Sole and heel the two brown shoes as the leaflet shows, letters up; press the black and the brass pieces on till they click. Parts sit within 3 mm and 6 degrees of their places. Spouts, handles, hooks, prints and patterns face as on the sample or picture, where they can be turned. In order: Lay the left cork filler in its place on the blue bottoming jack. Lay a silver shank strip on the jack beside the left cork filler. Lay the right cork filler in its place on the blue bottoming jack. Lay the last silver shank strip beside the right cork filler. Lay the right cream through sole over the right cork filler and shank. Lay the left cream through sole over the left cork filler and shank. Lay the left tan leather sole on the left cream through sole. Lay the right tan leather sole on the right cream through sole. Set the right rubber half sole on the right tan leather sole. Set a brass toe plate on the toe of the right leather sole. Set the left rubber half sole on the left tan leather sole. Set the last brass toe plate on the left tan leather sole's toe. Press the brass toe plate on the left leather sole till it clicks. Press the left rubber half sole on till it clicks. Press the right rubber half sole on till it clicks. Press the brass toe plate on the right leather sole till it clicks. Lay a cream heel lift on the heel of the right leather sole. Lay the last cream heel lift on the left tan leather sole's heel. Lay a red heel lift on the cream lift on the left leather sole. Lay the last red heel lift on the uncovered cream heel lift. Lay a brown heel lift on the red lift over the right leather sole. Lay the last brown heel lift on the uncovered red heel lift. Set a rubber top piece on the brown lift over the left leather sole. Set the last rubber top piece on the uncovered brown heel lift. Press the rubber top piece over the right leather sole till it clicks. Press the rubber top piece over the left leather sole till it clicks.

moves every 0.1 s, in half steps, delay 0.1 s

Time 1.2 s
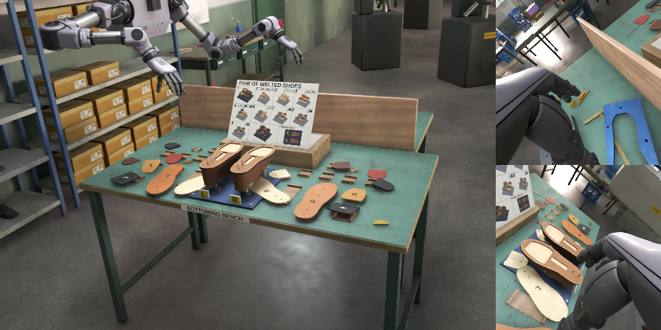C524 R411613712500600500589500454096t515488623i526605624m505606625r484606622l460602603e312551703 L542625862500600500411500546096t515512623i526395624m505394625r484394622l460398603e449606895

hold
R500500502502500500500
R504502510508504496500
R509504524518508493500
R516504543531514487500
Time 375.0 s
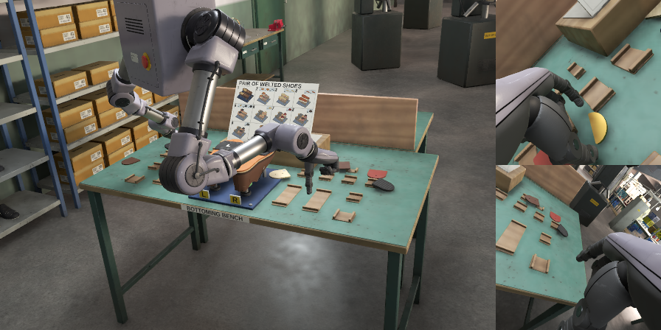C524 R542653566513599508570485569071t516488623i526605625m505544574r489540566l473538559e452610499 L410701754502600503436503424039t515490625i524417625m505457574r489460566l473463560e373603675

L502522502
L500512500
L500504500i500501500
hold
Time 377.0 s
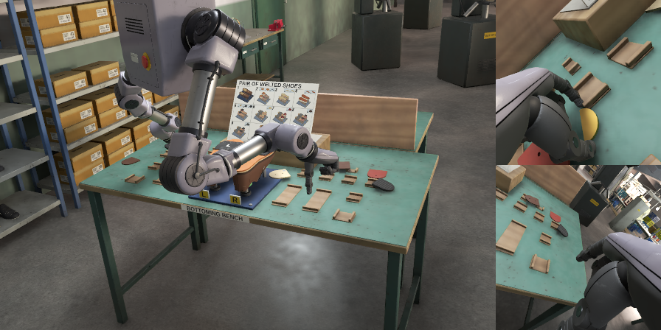C524 R542653566513599508570485569071t516488623i526605625m505544574r489540566l473538559e452610499 L411706755504600503436505423032t515484625i524418625m505457574r489460566l473463560e379605677

Lm500500497r500500497l500500498
Lm500500497r500500497l500500497
Lt500497500m500500497r500500497
Lm500500497r500499498l500499498
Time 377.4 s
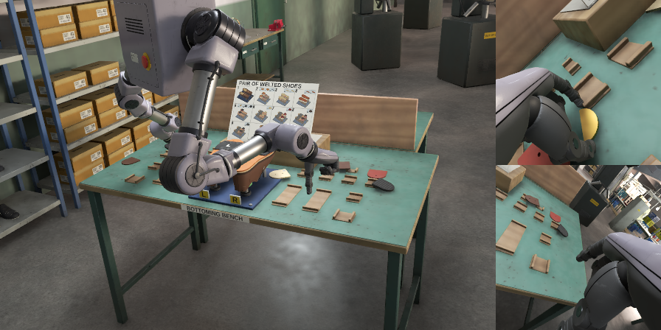C524 R542653566513599508570485569071t516488623i526605625m505544574r489540566l473538559e452610499 L411706755504600503436505423031t515483624i524418625m505456571r489460563l473462557e379605677

Lr500499498
Li500505500l500499499
Ll500500499
hold
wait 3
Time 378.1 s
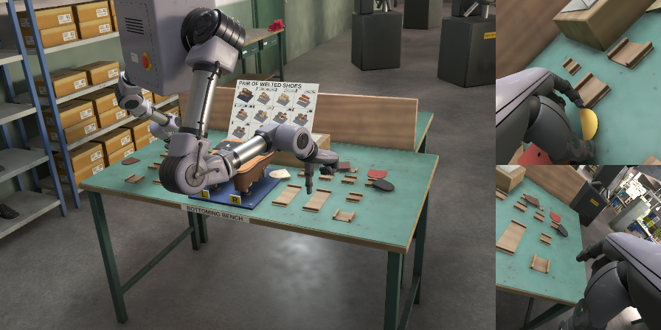C524 R542653566513599508570485569071t516488623i526605625m505544574r489540566l473538559e452610499 L411706755504600503436505423031t515483624i524419626m505456569r488459561l473462555e379605677

hold
hold
hold
hold
hold
Lt501497500
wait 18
L498500496
L498496496
L498492498
L500486498
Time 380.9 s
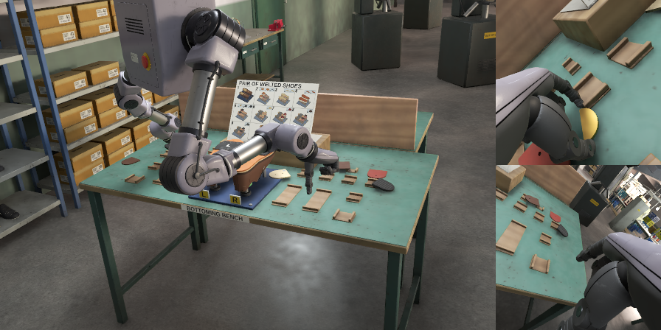C524 R542653566513599508570485569071t516488623i526605625m505544574r489540566l473538559e452610499 L411706755504600503437505423030t515482624i524418626m505456569r488459561l473462555e378605676

L500478498t500497500i499505500
L500474498t500496500i500504500
L500472502i500504500
L502472500t500496499i500504499
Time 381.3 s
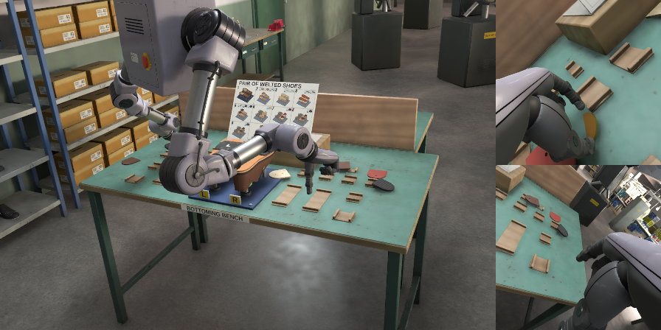C524 R542653565513599508570485569071t516488623i526605625m505544574r489540566l473538559e452610499 L411702755503600503437504423024t515480624i523424626m505456569r488459561l473462555e374603675

L500476498t499500500i500501500m500500506r500501505l500501504
L500482500t500497500i500503500
L500490500t500497500i500503500
L502496500t500496500i499504500m500500501
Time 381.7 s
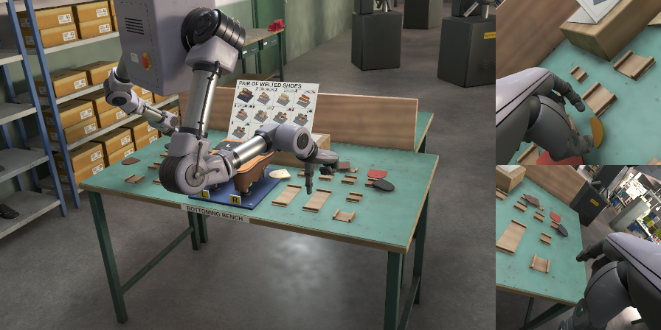C524 R542653566513599508570485569071t516488623i526605625m505544574r489540566l473538559e452610499 L411697755503600503436504423020t515477624i523427625m505457573r489460565l473463558e370600675

Lt500496500i500504500l500500501
Lt500497500i500504500
Lt500499500i500501500
Lt500508500i500495500
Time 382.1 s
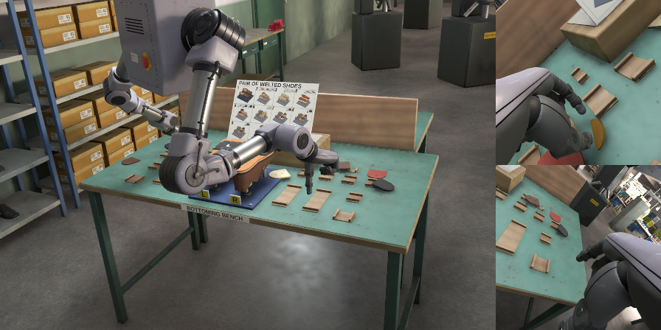C524 R542653566513599508570485569071t516488623i526605625m505544574r489540566l473538559e452610499 L411696755503600503436504423013t515472624i522432625m505457574r489460566l473463560e369600675

Lt500511500i501491500
Lt500514500i501489500
Lt500512500i501489500
hold
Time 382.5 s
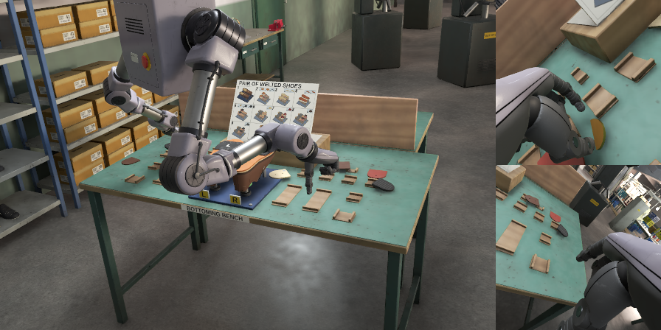C524 R542653566513599508570485569071t516488623i526605625m505544574r489540566l473538559e452610499 L411696755503600503436504423029t515484624i523423625m505457574r489460566l473463560e369600675

hold
Lt500502500
hold
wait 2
L492494506
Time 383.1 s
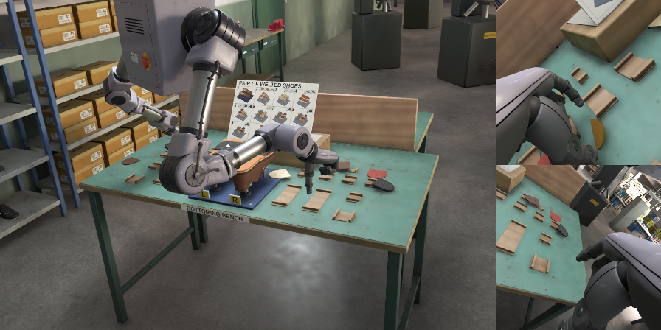C524 R542653566513599508570485569071t516488623i526605625m505544574r489540566l473538559e452610499 L411696755503600503436504423039t515491624i524417625m505457574r489460566l473463560e369600675

L477488517
L467482527
L467480527
L477486519
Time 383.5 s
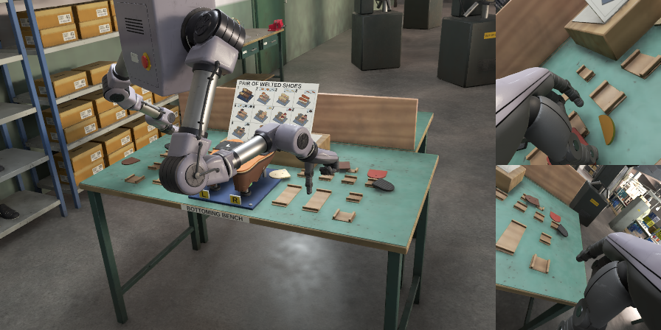C524 R542653566513599509570485569071t516488623i526605625m505544574r489540566l473538559e452610499 L407694758503600503436505423039t515491624i524417625m505457574r489460566l473463560e368597678

L490494508
hold
hold
hold
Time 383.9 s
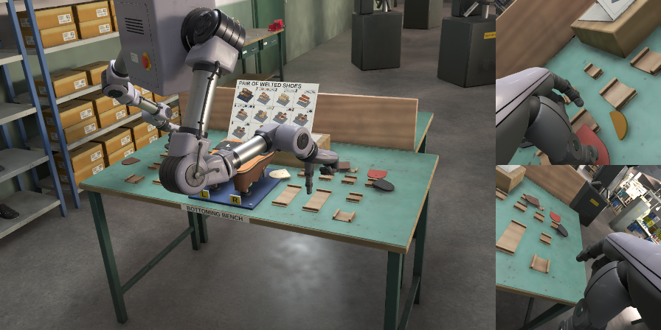C524 R542653566513599508570485569071t516488623i526605625m505544574r489540566l473538559e452610499 L404692760503600503436505423039t515491624i524417625m505457574r489460566l473463560e367594680

hold
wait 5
L508512496498500502500
L516524491496500504500
L527534485496500504500
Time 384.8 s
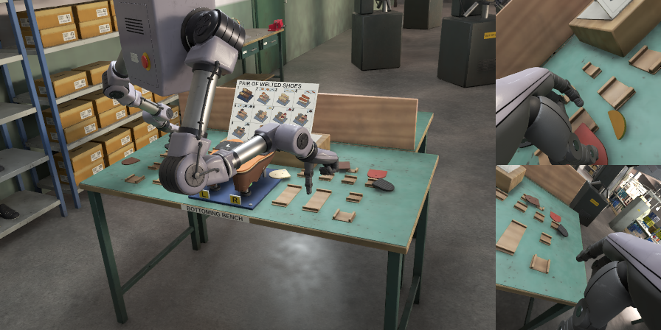C524 R542653566513599508570485569071t516488623i526605625m505544574r489540566l473538559e452610499 L405694759503600502436503423039t515491624i524417625m505457574r489460566l473463560e368595680

L527540485496500506500
L523542489496500506500
L516542491
L508534496
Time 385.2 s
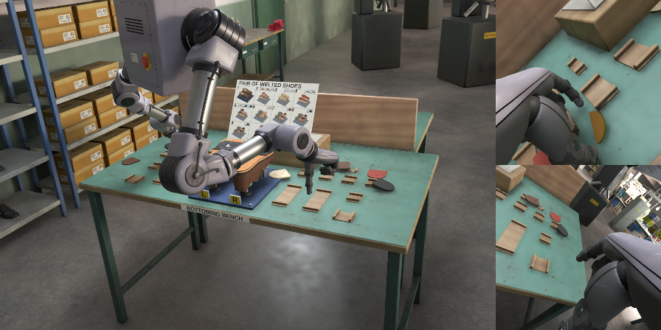C524 R542653566513599508570485569071t516488623i526605625m505544574r489540566l473538559e452610499 L410703757499600499436498423039t515491624i524417625m505457574r489460566l473463560e376603678

L502524498
L496512496
L492504492
L489500485
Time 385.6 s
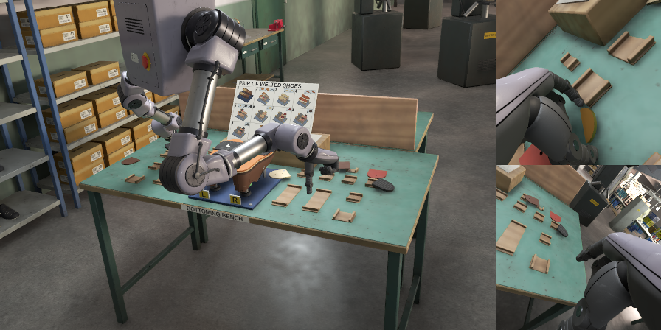C524 R542653566513599508570485569071t516488623i526605625m505544574r489540566l473538559e452610499 L410707755499600499436498423039t515491624i524416625m505457574r489460566l473463560e381606678

L487500481
L489502481
L489502481
L489500483
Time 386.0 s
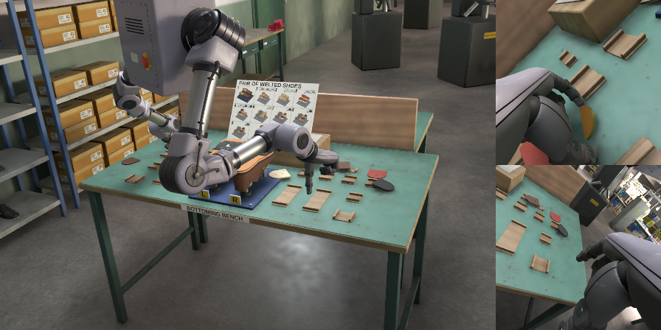C524 R542653566513599508570485569071t516488623i526605625m505544574r489540566l473538559e452610499 L408707752499600499436498423039t515491624i524416625m505457574r489460566l473463560e377605676

L491500488
L496492496
L500482502i500501501
L496472508i500501500
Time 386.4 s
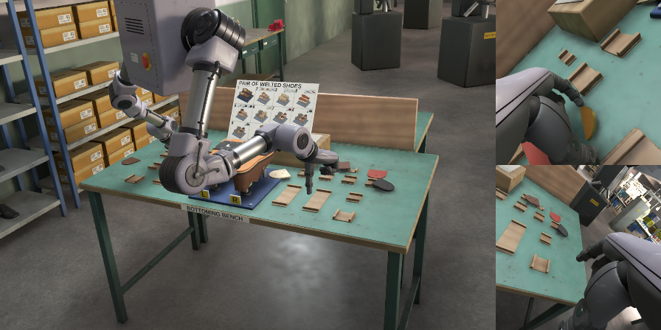C524 R542653566513599508570485569071t516488623i526605625m505544574r489540566l473538559e452610499 L407706750499600499436498423039t515491624i524417625m505457574r489460566l473463560e374604674

L485464511502500498500
L479458515504500494500
L475456515504500494500i500499500
L479462515504500496500
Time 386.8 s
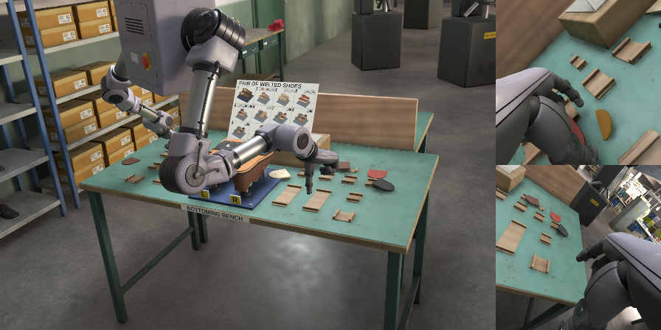C524 R542653566513599509570485569071t516488623i526605625m505544574r489540566l473538559e452610499 L403698753501600501436501423038t515491624i524418625m505457574r489460566l473463560e367599675

L485470511504500496500
L492484506
hold
hold
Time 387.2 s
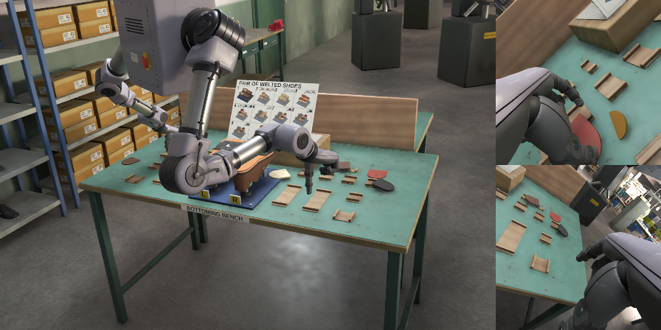C524 R542653566513599508570485569071t516488623i526605625m505544574r489540566l473538559e452610499 L401692755503600503436504423039t515491624i524417626m505457574r489460566l473463560e362592678

L500500500
hold
L502500500
L512506499
L524512499498502500500
L532516497
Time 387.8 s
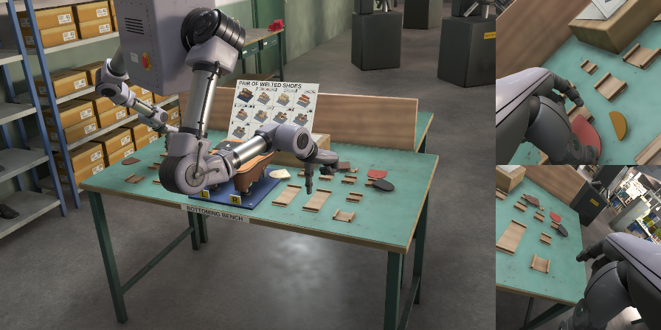C524 R542653566513599508570485569071t516488623i526605625m505544574r489540566l473538559e452610499 L402693755503600503436504423039t515491624i524417626m505457574r489460566l473463560e364594677

L536516500500502502500
L536518498
L538518500498500502500
L536518500
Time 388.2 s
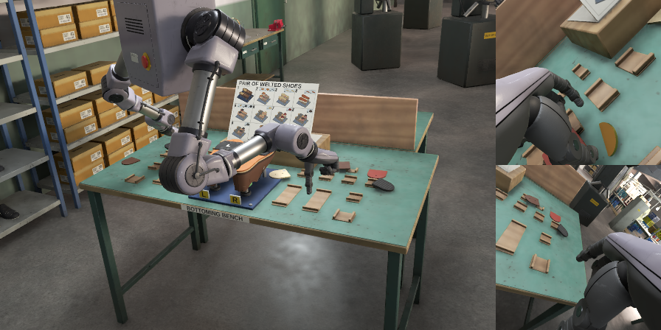C524 R542653566513599508570485569071t516488623i526605625m505544574r489540566l473538559e452610499 L410697754502600502435503424039t515491624i524417626m505457574r489460566l473463560e370600676

L534518499
L526522497500502502500
L520522499
L510518500
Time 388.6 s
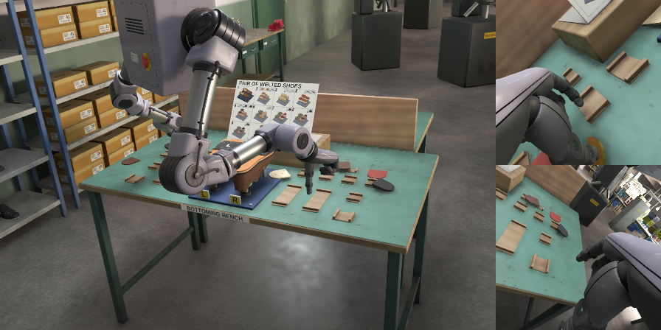C524 R542653566513599508570485569071t516488623i526605625m505544574r489540566l473538559e452610499 L416701754501600501435501424039t515491624i524417626m505457574r489460566l473463560e375604675

L504514500
L500510500
L500506502
L498504500
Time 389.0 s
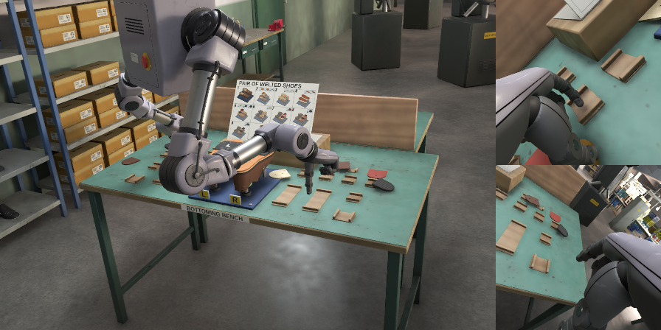C524 R542653566513599508570485569071t516488623i526605625m505544574r489540566l473538559e452610499 L417704754501600501435501424039t515491624i524417626m505457574r489460566l473463560e379607675

L498504500
L498504500
L500502500
hold
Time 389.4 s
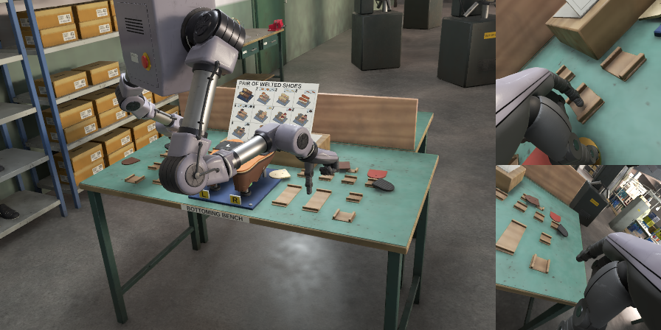C524 R542653566513599508570485569071t516488623i526605625m505544574r489540566l473538559e452610499 L417705754501600501435501424039t515491624i524417626m505457574r489460566l473463560e380607675

L500498500
L500492500
L496484502
L486476501
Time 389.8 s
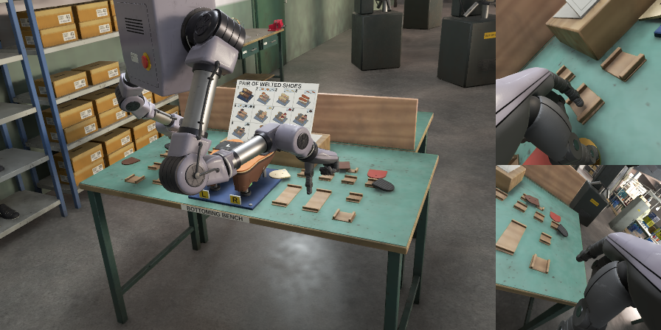C524 R542653566513599508570485569071t516488623i526605625m505544574r489540566l473538559e452610499 L417704754501600501435501424039t515491624i524417626m505457574r489460566l473463560e379607675

L476472503
L464472504
L456472506
L452474506
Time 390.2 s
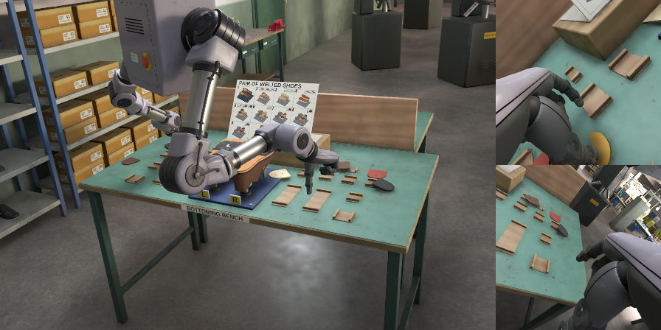C524 R542653566513599508570485569071t516488623i526605625m505544574r489540566l473538559e452610499 L412699755501600501435501424039t515491624i524417626m505457574r489460566l473463560e372602676

L454476506
L462480504
L472484505
L484492501
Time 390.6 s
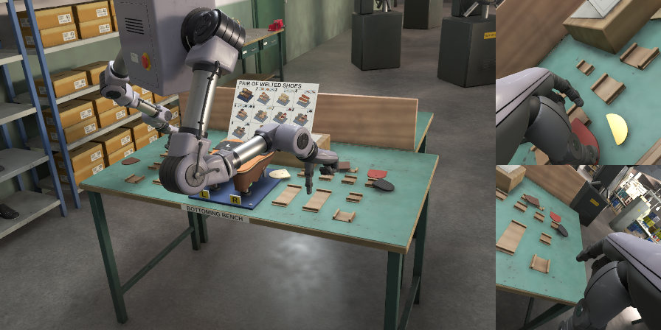C524 R542653566513599509570485569071t516488623i526605625m505544574r489540566l473538559e452610499 L403694756501600501435502424039t515491624i524417626m505457574r489460566l473463560e365594679

hold
hold
hold
L508510494
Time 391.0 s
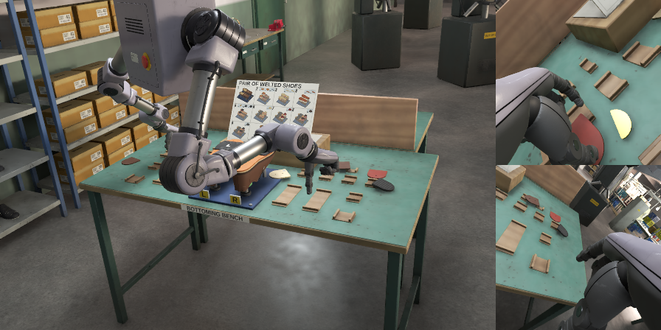C524 R542653566513599508570485569071t516488623i526605625m505544574r489540566l473538559e452610499 L401693756501600501435501424039t515491624i524417626m505457574r489460566l473463560e364592679

L515520487
L523532479
L527540477
L525544481
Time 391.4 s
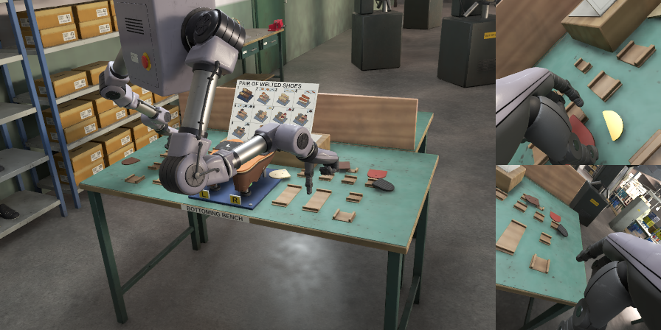C524 R542653566513599508570485569071t516488623i526605625m505544574r489540566l473538559e452610499 L403696754501600501435501424039t515491624i524417626m505457574r489460566l473463560e366596677

L517542487
L508534492
L504526498
L502514500
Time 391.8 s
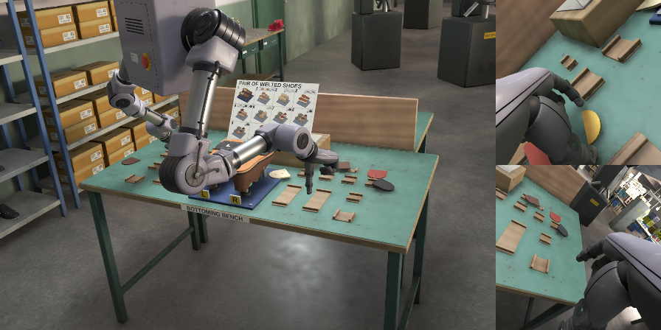C524 R542653566513599508570485569071t516488623i526605625m505544574r489540566l473538559e452610499 L407705750501600501435501424039t515491624i524417626m505457574r489460566l473463560e373603674

hold
hold
Lt500499500i500502500
Lt500496500i500505500
hold
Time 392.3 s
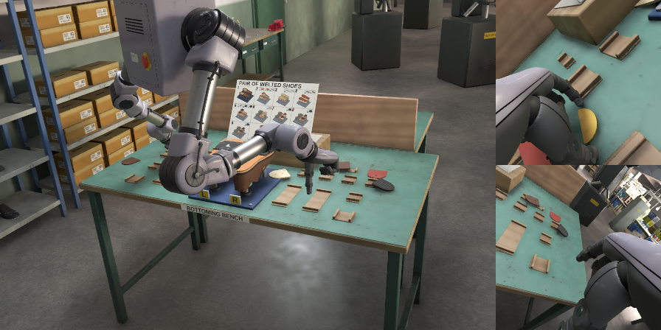C524 R542653566513599508570485569071t516488623i526605625m505544574r489540566l473538559e452610499 L408707751501600501435501424039t515491624i524418626m505457574r489460566l473463560e375604675

Li500505500
Lt500496500i500505500
Lt500496500i500505500
Lt500496500i500505500
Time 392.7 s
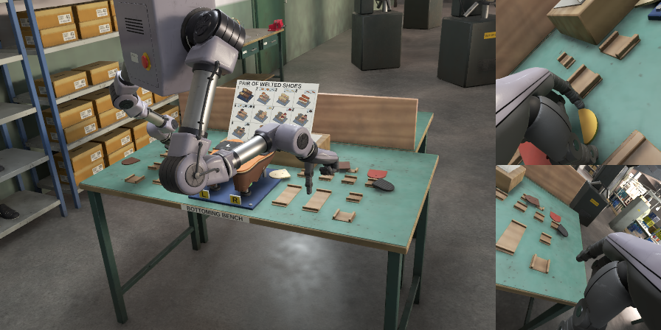C524 R542653566513599508570485569071t516488623i526605625m505544574r489540566l473538559e452610499 L408707751501600501435501424035t515490624i523423626m505457574r489460566l473463560e375604675

Lt500495500i500505500
Li500505500
Lt500498500i500502500
Lt501495500i500504499m500500498r500500498l500500498
Lm500500497r500500497
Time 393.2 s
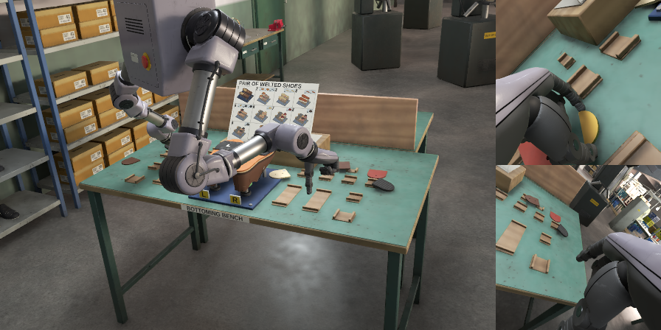C524 R542653566513599508570485569071t516488623i526605625m505544574r489540566l473538559e452610499 L408707751501600501435501424032t515488624i523427626m505457574r489460566l473463559e375604675

Lt501494500i500506499m500500497l500500497
L498498500m500500497r500500497
L500494500
L500490500t500494500m500500497r500499498l500499498
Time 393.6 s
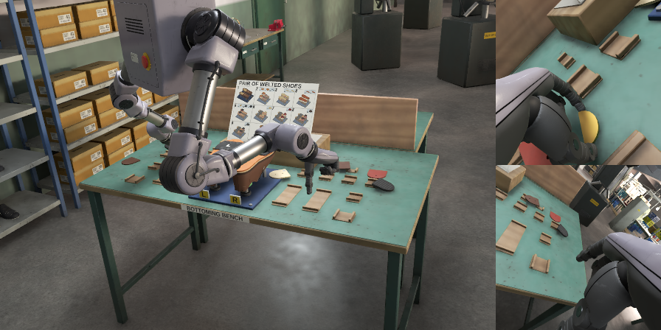C524 R542653566513599508570485569071t516488623i526605625m505544574r489540566l473538559e452610499 L408706751501600501435501424031t515488624i523428626m505457570r489460562l473463557e374604674

L500484500
L500478500
L498474500
L500472500
